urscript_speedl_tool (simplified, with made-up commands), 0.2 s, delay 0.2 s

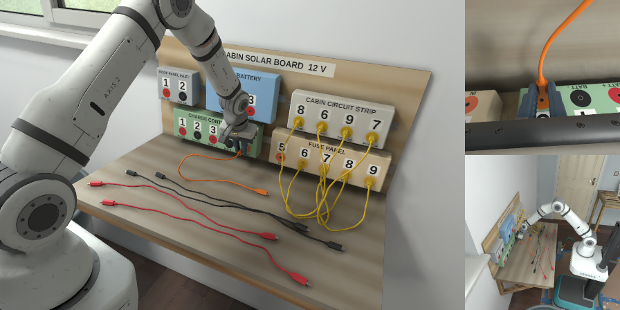R 57 477 918, 16 91 38, -92 0 40, 15. Camera 547, 3 48 88, 100 -6 0

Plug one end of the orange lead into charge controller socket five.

speedl(in_tool([0.000, 0.000, 0.000, 0.01, 0.00, 0.01]), a=5)
rq_move(255)
